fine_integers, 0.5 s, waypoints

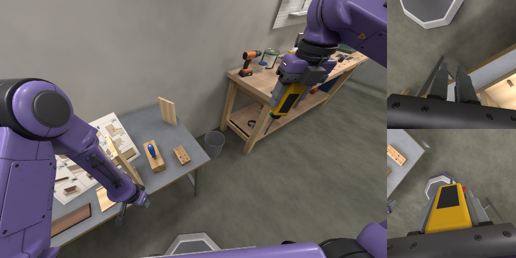R 433 -290 520, 1 -1 -100, -12 -99 0, 46. L 312 201 80, -1 -13 -99, 36 93 -12, 17. Base. Camera 129 -5 761, 67 -5 -74, -8 -100 0
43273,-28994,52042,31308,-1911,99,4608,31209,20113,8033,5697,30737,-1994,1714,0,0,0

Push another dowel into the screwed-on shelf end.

43241,-29056,52124,31319,-1911,104,3615,43110,7685,11107,-52,30544,-785,1714,-13,0,1
